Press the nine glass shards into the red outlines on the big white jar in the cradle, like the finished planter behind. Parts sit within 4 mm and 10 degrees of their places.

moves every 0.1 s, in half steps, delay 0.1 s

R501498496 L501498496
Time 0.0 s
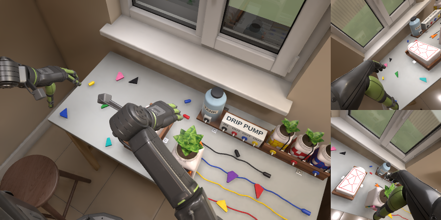C559 R498673343500600500562500579096t515488623i521606624m504606625r487607622l472604602e525650265 L417684380500600500439500421096t515512623i521394624m504394625r487393622l472396602e335674365

R501494496 L501494496
R500482498e500486500 L500482498e500486500
R500468498e500470502 L500468498e500470500
R500454498e500458500 L501456496e500458500
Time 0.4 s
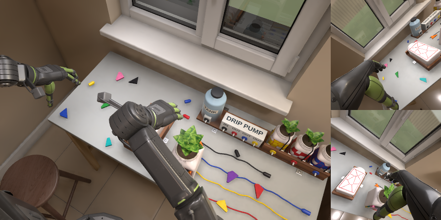C559 R498670343500600500562500579096t515488623i521606624m504606625r487607622l472604602e525648265 L417682380500600500439500421096t515512623i521394624m504394625r487393622l472396602e336672365

R501448496e498454500 L501446496e504454503
R501446496e498454500 L501446496e504456503
R501454496e500458500 L500452498e502458500
R501458496e500460500 L500458498e500460500
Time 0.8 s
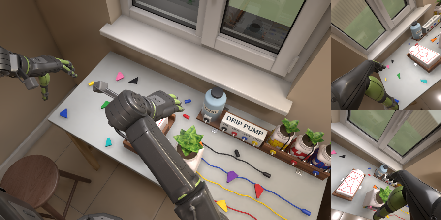C559 R498660343500600500562500579096t515488623i521606624m504606625r487607622l472604602e525639265 L417671380500600500439500421096t515512623i521394624m504394625r487393622l472396602e336663365

R501460496e500460500 L500458498e500460500
R501458496e500460500 L501458496e500460500
R501460496e500462502 L501460496e498460500
R501460496e500462502 L501458496e500460500
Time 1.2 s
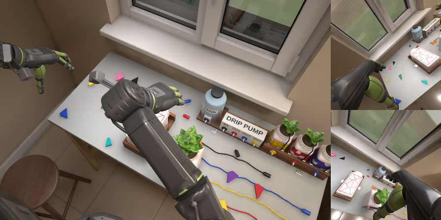C559 R498651343500600500562500579096t515488623i521606624m504606625r487607622l472604602e525630265 L417663380500600500439500421096t515512623i521394624m504394625r487393622l472396602e336654365

R500460498e500462502 L501458496e500462500
R500460498e500462502 L501458496e500462500
R499466496e502464500 L501466496e496464499
R499478496e504474501 L501478496e494472497
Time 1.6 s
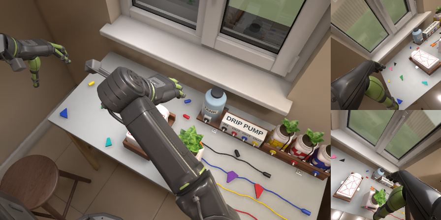C559 R498643343500600500562500579096t515488623i521606624m504606625r487607622l472604602e525622265 L417654380500600500438500421096t515512623i521394624m504394625r487393622l472396602e336646365

hold
hold
R501498496
hold
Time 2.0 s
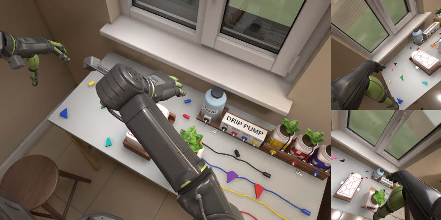C559 R498642343500600500562500579096t515488623i521606624m504606625r487607622l472604602e526618265 L417653380500600500439500421096t515512623i521394624m504394625r487393622l472396602e335642365

hold
L500496498 B502500501
B509499505
B520497512
B532496518
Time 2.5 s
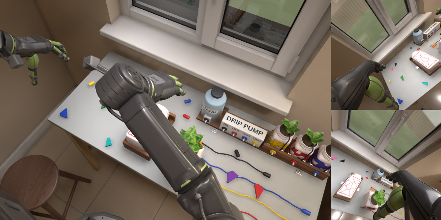C559 R497641344501600500561499579096t515488623i521606624m504606625r487607622l472604602e526618267 L417652380500600501439500421096t515512623i521394624m504394625r487393622l472396602e336642366

B541495523
B548494526
L504500503 B551494529
B551494529
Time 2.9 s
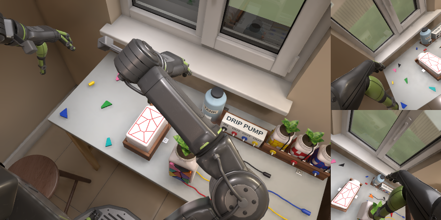C559 R504642362500600500556500583096t515488623i521606624m504606625r487607622l472604602e537618286 L421653393500600500444500417096t515512623i521394624m504394625r487393622l472396602e340642372

B548494528
B543495525
B536496521
B527497515
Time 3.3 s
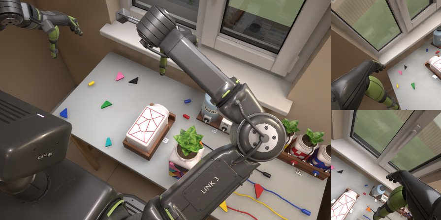C559 R509642385500600500549500587096t515488623i521606624m504606625r487607622l472604602e548618311 L424653409500600500451500413096t515512623i521394624m504394625r487393622l472396602e345642381

B515498509
hold
hold
hold
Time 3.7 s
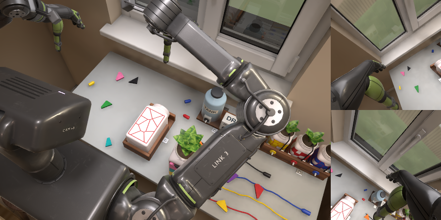C559 R510642394500600500546500589096t515488623i521606624m504606625r487607622l472604602e552618321 L424653415499600500454500411096t515512623i521394624m504394625r487393622l472396602e346642384

hold
hold
hold
hold
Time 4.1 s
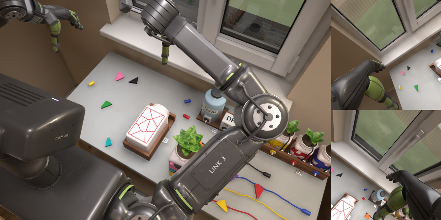C559 R510641392501600500546500589096t515488623i521606624m504606625r487607622l472604602e552618321 L424653413500600500454500411096t515512623i521394624m504394625r487393622l472396602e346642384

hold
hold
R501498494
Ri498500500m500487500r500495501 L502498498
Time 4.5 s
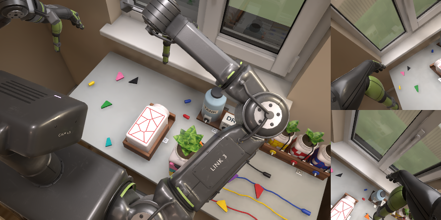C559 R510641393500600500546500589096t515488623i521606624m504606625r487607622l472604602e552618321 L424653414500600500454500411096t515512623i521394624m504394625r487393622l472396602e346642384

Ri496500500m500461491r500472499l501485506
Ri495500500m501444468r501440477l505454502
R500498498m502455454r502442452l507437477
Ri498500500m502478461r505468448l506454454
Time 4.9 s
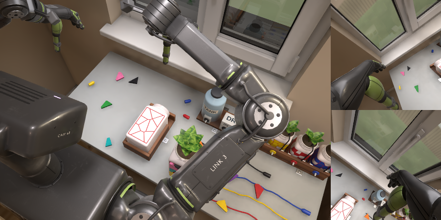C559 R510642393500600500546500589082t515488623i517606624m504565614r485572618l473584609e552618321 L424653414500600500454500411096t515512623i521394624m504394625r487393622l472396602e347642384

Rm501495480r502494469l504483458
Rr500500490l500500480
Rr500500498l500502495
R503500496500504500500t500509501i500491501r500500498l501501498
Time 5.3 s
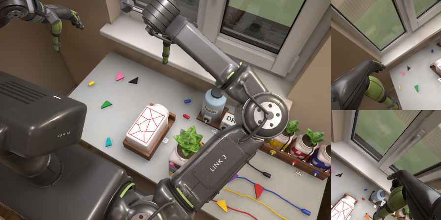C559 R510642393501600500546500589072t515488623i515605624m506544575r490540568l478538562e552618321 L424653414500600500454500411096t515512623i521394624m504394625r487393622l472396602e347642384

R507506493500512500500t500512501i500489501r500500499
R512514489498524498500t500514501i500486501
R518526486499538496500t500512500i500487500e488476498
R522536485497552495500t500513500i500487500e481456493
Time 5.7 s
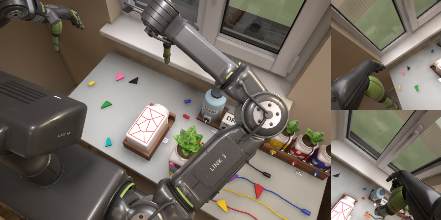C559 R511643392501600500554500584054t515500624i515593625m506544575r490540566l479539560e551618321 L424653414500600500454500411096t515512623i521394624m504394625r487393622l472396602e347642384

R529546480494566497500t500513500i500488500e468444496
R533552478494576497500t500512500i500488500e455442502 L501498496
R533556478495580495500t500510500i500495500e444444509
R531558478493580495500t500507500i500495500e439456518
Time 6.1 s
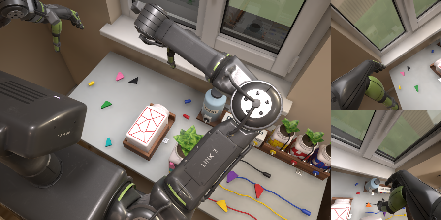C559 R517653388502600495586500551030t515515624i515577625m506544575r490540566l479539560e545607320 L424653414500600500454500411096t515512623i521394624m504394625r487393622l472396602e346642384

R532558476492580497500t500502500i500496500e452486530
R532558476494580499500t500499500i500499500e475518537
R531560478494580501500t500506499i500493499m500500499r500500499l500500499e491538539
R529562478492580503500t500502500i500498500e497546538
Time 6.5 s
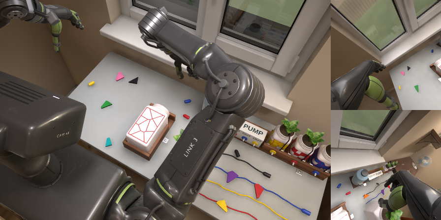C559 R523666384500599490600500494022t515521624i516572625m506544575r490540566l479539560e536604325 L424653414500600500454500411096t515512623i521394624m504394625r487393622l472396602e347642384

R528564475492578503500t500509499i500492499m500500498r500501498l500500498
R526564475494578503500t500498500i499502500m500500501r500500501l500499500
R524564475495578503500m500500501r500500501l500500501
R524566475495578503500
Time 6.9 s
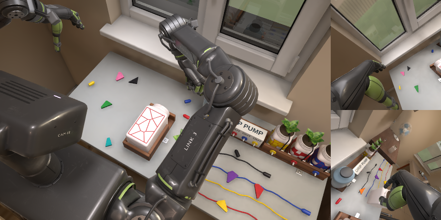C559 R529680380490599487580500439014t515526624i515567625m506544573r490540565l479539559e537614332 L424653414500600500454500411096t515512623i521394624m504394625r487393622l472396602e347642384

R524568475495576505500
R524570473497576506500
R522570475499576506500
R518572474499576508500
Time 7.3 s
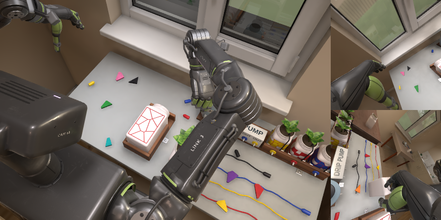C559 R533695375481598493534500406020t515522624i515571625m506544574r490540566l479539560e544626332 L424653414500600500454500411096t515512623i521394624m504394625r487393622l472396602e347642384

R516574474499576508500
R516578474501574506500
R514582474503572506500
R512588473503570506500
